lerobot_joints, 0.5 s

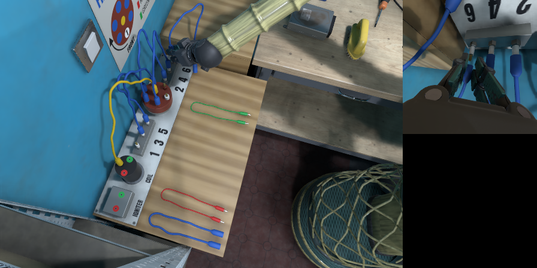R joints 120 28 29 82 -109 -49 103, 999 -397 116, 57 -44 -70, 61 79 0, 17. Torso joints 583. Camera 827 220 953, 4 -36 -93, -99 -15 2
{"j1.pos": 119.9, "j2.pos": 27.9, "j3.pos": 29.1, "j4.pos": 81.9, "j5.pos": -109.0, "j6.pos": -48.8, "j7.pos": 102.8, "grip.pos": 15, "t1.pos": 582.5}

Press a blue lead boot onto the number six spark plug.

{"j1.pos": 119.0, "j2.pos": 27.7, "j3.pos": 28.6, "j4.pos": 81.9, "j5.pos": -109.9, "j6.pos": -48.3, "j7.pos": 103.9, "grip.pos": 0, "t1.pos": 582.5}
